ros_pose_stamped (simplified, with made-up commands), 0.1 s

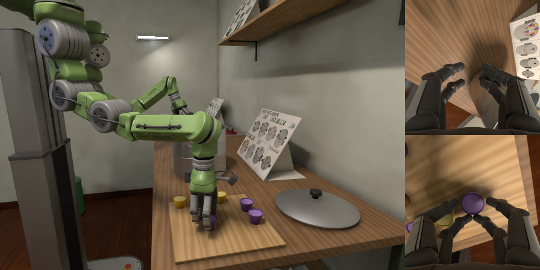R 472 -468 879, 0 0 -100, -42 -91 0, 50, tips 18 -33 147, 18 33 147, -18 8 147, -18 -8 147. L 512 269 1024, 32 -23 -92, 75 -53 40, 30, tips 18 23 147, 18 -23 146, -18 -23 147, -18 23 146. Base. Camera 365 -1035 1242, 18 96 -21, 98 -19 -2
right_pose: {position: {x: 0.4718, y: -0.4680, z: 0.8793}, orientation: {x: 0.977, y: -0.215, z: -0.002, w: 0.000}}
right_gripper: {position: 0.0497}
right_thumb: {thumb_x: 0.0184, thumb_y: -0.0328, thumb_z: 0.1466}
right_index: {index_x: 0.0184, index_y: 0.0330, index_z: 0.1467}
right_middle: {middle_x: -0.0184, middle_y: 0.0082, middle_z: 0.1469}
right_ring: {ring_x: -0.0184, ring_y: -0.0082, ring_z: 0.1469}
left_pose: {position: {x: 0.5117, y: 0.2692, z: 1.0241}, orientation: {x: 0.869, y: 0.451, z: 0.092, w: 0.181}}
left_gripper: {position: 0.0302}
left_thumb: {thumb_x: 0.0181, thumb_y: 0.0233, thumb_z: 0.1465}
left_index: {index_x: 0.0184, index_y: -0.0229, index_z: 0.1464}
left_middle: {middle_x: -0.0184, middle_y: -0.0227, middle_z: 0.1468}
left_ring: {ring_x: -0.0184, ring_y: 0.0233, ring_z: 0.1464}
base: {forward: 0.0000, left: 0.0000, turn_left: 0.000}

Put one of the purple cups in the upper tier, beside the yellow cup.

right_pose: {position: {x: 0.4723, y: -0.4677, z: 0.8794}, orientation: {x: 0.977, y: -0.215, z: -0.002, w: 0.000}}
right_gripper: {position: 0.0340}
right_thumb: {thumb_x: 0.0184, thumb_y: -0.0247, thumb_z: 0.1466}
right_index: {index_x: 0.0184, index_y: 0.0250, index_z: 0.1468}
right_middle: {middle_x: -0.0184, middle_y: 0.0080, middle_z: 0.1468}
right_ring: {ring_x: -0.0184, ring_y: -0.0080, ring_z: 0.1468}
left_pose: {position: {x: 0.5118, y: 0.2692, z: 1.0240}, orientation: {x: 0.869, y: 0.451, z: 0.092, w: 0.181}}
left_thumb: {thumb_x: 0.0181, thumb_y: 0.0239, thumb_z: 0.1466}
left_index: {index_x: 0.0184, index_y: -0.0226, index_z: 0.1464}
left_middle: {middle_x: -0.0184, middle_y: -0.0229, middle_z: 0.1468}
left_ring: {ring_x: -0.0184, ring_y: 0.0236, ring_z: 0.1464}
base: {forward: 0.0001, left: -0.0001, turn_left: 0.000}
